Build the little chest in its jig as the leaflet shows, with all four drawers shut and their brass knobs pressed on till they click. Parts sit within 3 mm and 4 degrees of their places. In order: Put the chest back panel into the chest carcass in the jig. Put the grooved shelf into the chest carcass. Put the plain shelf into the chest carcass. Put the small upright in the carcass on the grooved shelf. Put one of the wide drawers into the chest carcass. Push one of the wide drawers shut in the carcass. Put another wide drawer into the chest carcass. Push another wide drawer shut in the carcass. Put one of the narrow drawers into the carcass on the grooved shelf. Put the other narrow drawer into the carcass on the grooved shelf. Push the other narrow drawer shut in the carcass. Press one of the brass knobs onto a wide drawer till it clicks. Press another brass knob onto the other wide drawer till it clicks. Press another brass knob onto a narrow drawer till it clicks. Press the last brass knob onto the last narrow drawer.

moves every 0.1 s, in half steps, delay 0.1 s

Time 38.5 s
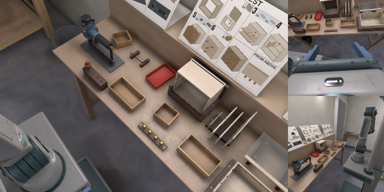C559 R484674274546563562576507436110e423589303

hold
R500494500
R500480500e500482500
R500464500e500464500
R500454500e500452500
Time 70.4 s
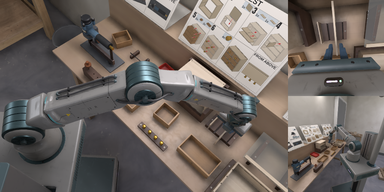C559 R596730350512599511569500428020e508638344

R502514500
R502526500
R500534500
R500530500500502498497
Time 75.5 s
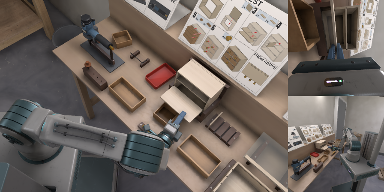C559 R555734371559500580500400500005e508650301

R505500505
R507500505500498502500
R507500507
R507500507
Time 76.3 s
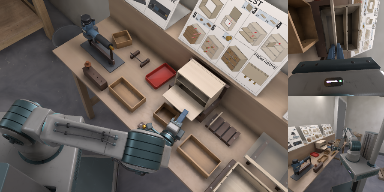C559 R557734373559501581501400500005e509650303

hold
R511500511
R523502523
R532502532
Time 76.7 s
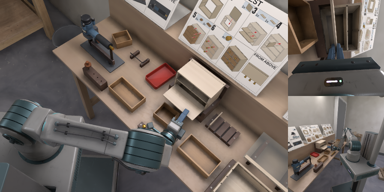C559 R559734375559501581501400500005e509650305

R534502534
R536500535
R536500537
R532500532
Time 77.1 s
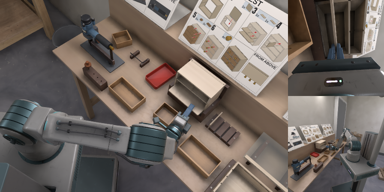C559 R565734381559501581501400500005e511652308

R527502527
R522500521
R516500516
hold
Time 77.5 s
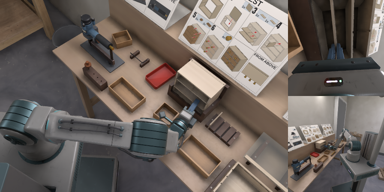C559 R572734387559501581501400500005e512654313

hold
hold
R500502500500500500515
hold
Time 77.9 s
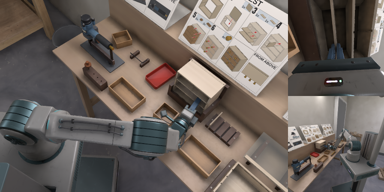C559 R572734388559501581501400500006e512654313

R500500500
hold
R493498493
R482500484
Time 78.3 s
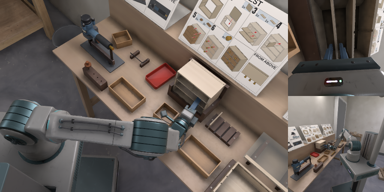C559 R572734387559501581501400500020e512654313

R473500473
R469500470
R477500477
hold
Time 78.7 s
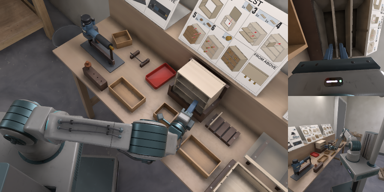C559 R567734382559501581501400500020e511652309

R498498498
hold
hold
R495498489500502502500
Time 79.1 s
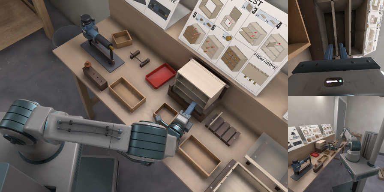C559 R566734382559501581501400500020e511652309

R495494477497506508500
R501490458491520523500
R511486445485534542500
R521486440485546559500
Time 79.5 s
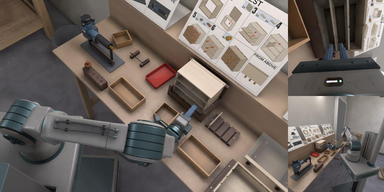C559 R566733376565510575512401503020e509647307

R531486441488552567500
R540492448492556570500
R543496457498556570500
R546502469506556571500
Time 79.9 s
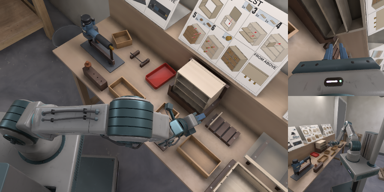C559 R574731363573553544560420495020e499622314

R545508479514556570500
R541514491522554569500
R536522500526554566500
R527530507531554562500
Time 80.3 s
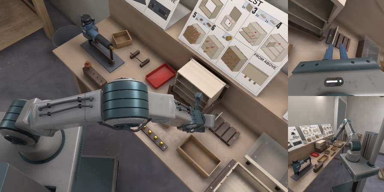C559 R582734360554579528581459458020e499620320

R520532517534550554500
R510530515531540542500
R505522509525530529500
R499512506514516516500
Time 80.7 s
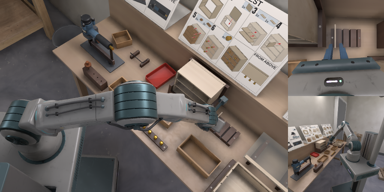C559 R585739363537587533571496430020e504628322

R500504502505506507500
R498500500502502502500
hold
R500500500
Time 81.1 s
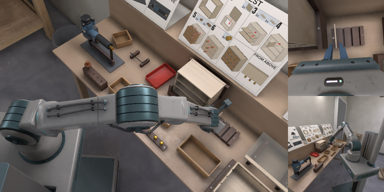C559 R585740363535587534569501427020e504629321

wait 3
R498512500
R498526498500498498500
R500534498
R500530498500500500496
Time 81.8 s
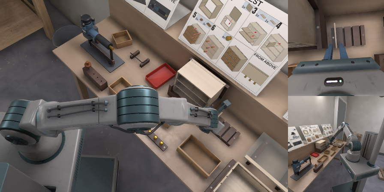C559 R585742363536587534569500428020e505630321

R500526502
R500522502
R500514500
hold
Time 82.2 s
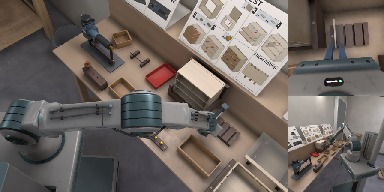C559 R585748363536587534569500428016e507634321

hold
hold
hold
R500500500500500500484
hold
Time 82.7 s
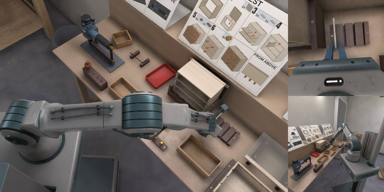C559 R585749363536587534569500428016e507635320

hold
hold
R500492500
R500480500
R500470500
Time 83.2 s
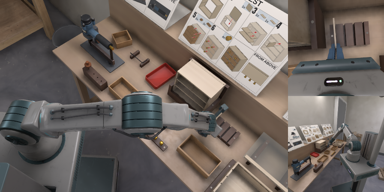C559 R585748363536587534569500428004e507634321

R498470500
R500476500
R500488500
hold
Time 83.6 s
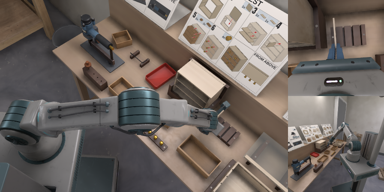C559 R585743363536587534569500428004e505631321

hold
R495482495
R484460486498500498500e480464485
R461434473
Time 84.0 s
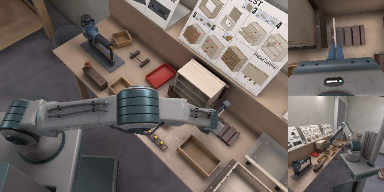C559 R584739362536587534569499428004e503627320

R434422464496500498500
R410420463496500498500
R394426475496500498500
R386440494496500498500
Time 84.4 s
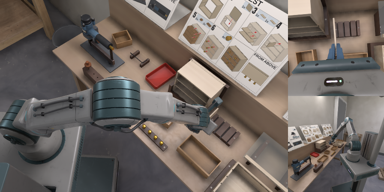C559 R568723356538587532569496428004e489609315

R387450517
R402466541498498500500
R424476559498498500500
R453488573
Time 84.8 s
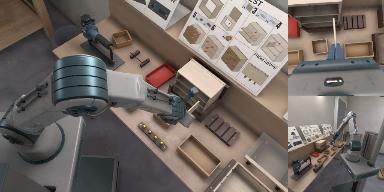C559 R549716360539587531569494428004e478598317

R475494576
R495498560
R505500539
R508500517
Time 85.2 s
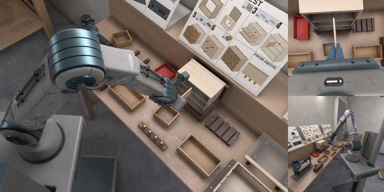C559 R545715374539587530569494428004e475595329

R503500506
hold
hold
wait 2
R502502502504502502500
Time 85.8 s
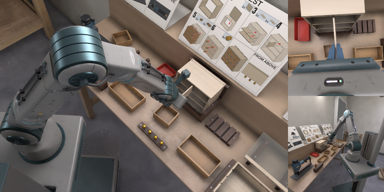C559 R546715375539587530569494428004e475595331

R503502506509502507500
hold
hold
R500498502502500500500
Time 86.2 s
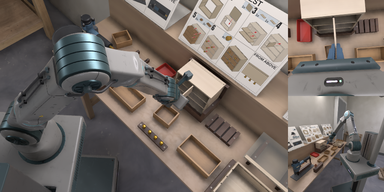C559 R547715376537587533569499428004e477596328

hold
hold
hold
hold
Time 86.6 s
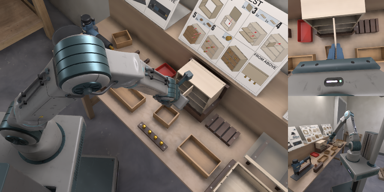C559 R547715376537587534569499427004e477596327

hold
R502500502500498502500
R503498504
R505498507
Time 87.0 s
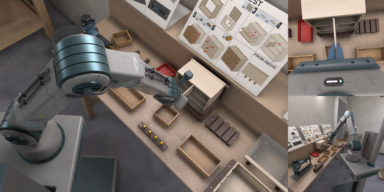C559 R547715376536587534569500428004e477597327

R505500507
R505500507
R505500505
hold
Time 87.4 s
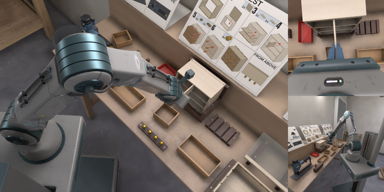C559 R548715378535587534569500428004e478597328

hold
hold
R509500511
R521500523
R530500532e515514528
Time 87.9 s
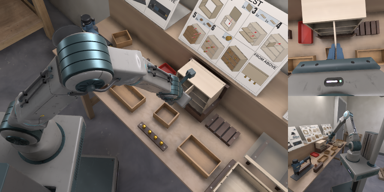C559 R549715379536587534569500428004e478597329

R534500534e517516528
R534500532e517516530
R534500532e517516530
R530500532e515514528
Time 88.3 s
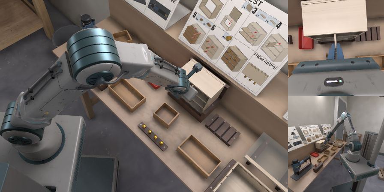C559 R557715386535587534570500428004e482601337

R525500525e514512522
R516500516e508508513
Re503504506
hold
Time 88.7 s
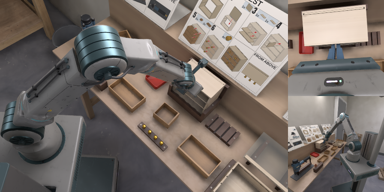C559 R561715390535587534569500428004e484603340

hold
hold
R500500500500502500510
hold
hold
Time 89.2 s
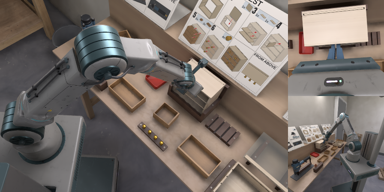C559 R561715390536587534569500428012e484603340

hold
R495502495
R487506488
R482510482
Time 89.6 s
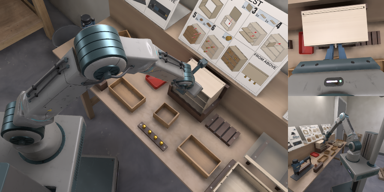C559 R560715389536587534569500427014e484603340

R480512481
R486510486
R493504493
hold
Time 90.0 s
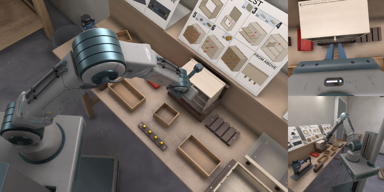C559 R557717386536587534569500428014e484602337

hold
hold
R500500500498500500486
hold
R500500502500500500500
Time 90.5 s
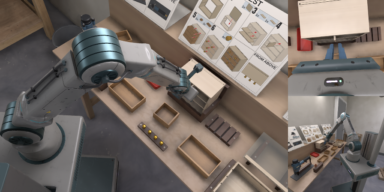C559 R557717386536587533569499428000e483602338

hold
R505500505
R512500514
R518500518
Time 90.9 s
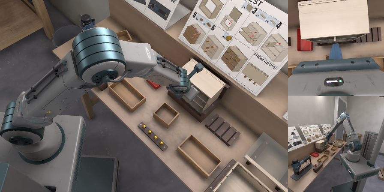C559 R558717387536587534569500427000e484603338

R516500516
R511500511
hold
hold
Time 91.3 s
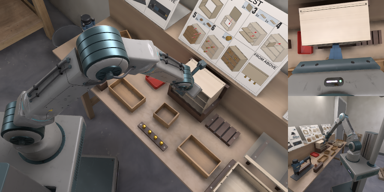C559 R560718389536587533569500427000e485604341

R502498500
hold
R500498500500500500515
R495496495
R489494489500500500528
R484490484
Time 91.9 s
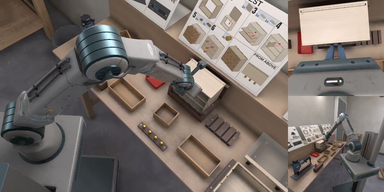C559 R560717389536587533569500427015e485603340

R484490484
hold
hold
hold
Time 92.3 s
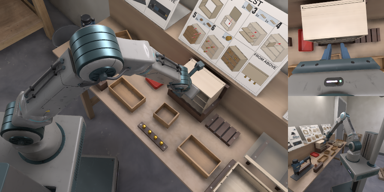C559 R557715387536587534569500427028e482601338

R495498491
R490494481
R487494454e491490455
R484500430
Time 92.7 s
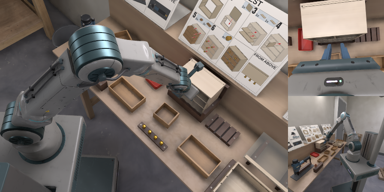C559 R557715385536587533569500427028e482600337

R486518400
R488538386500500500497
R494558382
R497572389
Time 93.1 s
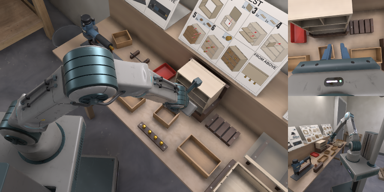C559 R553719364536587533569499427025e482602316

R502584403
R502588418
R501574444
R500554468500500500500
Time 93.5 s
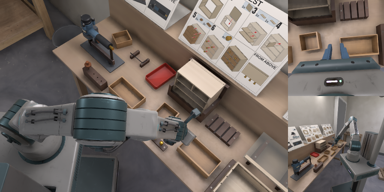C559 R553734347536587534569500428025e487612302

R499530488
hold
R500502500500500500500
hold
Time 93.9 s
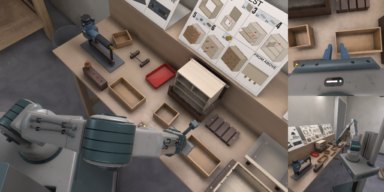C559 R553742343536587534569500428025e490618297

hold
R500500500
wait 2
R500514500
R500530500
R500538500
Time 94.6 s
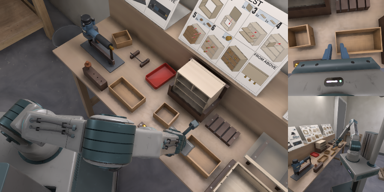C559 R553742343536587534569500428025e491618297

R500534500502500500495
R500528500
R500526500500500500500
R500516500
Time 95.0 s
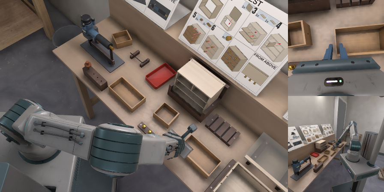C559 R553750343535587535569501428020e494626295

hold
hold
hold
hold
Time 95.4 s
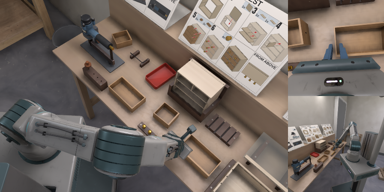C559 R553751343535587534569500428020e495626295

R500500500500500500480
hold
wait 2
R500496500
R500480500
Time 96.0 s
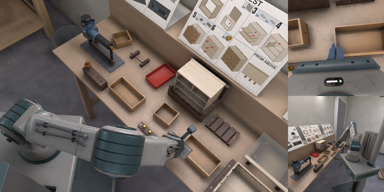C559 R553751343535587534569500428003e495626295

R500464500
R498470500
hold
hold
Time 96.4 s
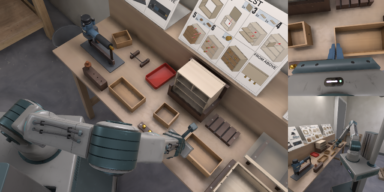C559 R553746343535587534569500428003e492622296

R502500500
hold
R500496502
R498490502
R490478513
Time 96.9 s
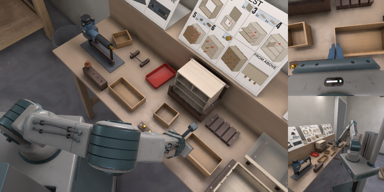C559 R553746343535587534569501428003e492622296

R479466528
R461460554
R446460578
R440468596
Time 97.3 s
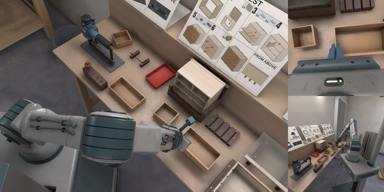C559 R548739350535587534569500428003e489613303

R441478606e494464584
R446488610e501474593
R454498615e506486601
R468506613
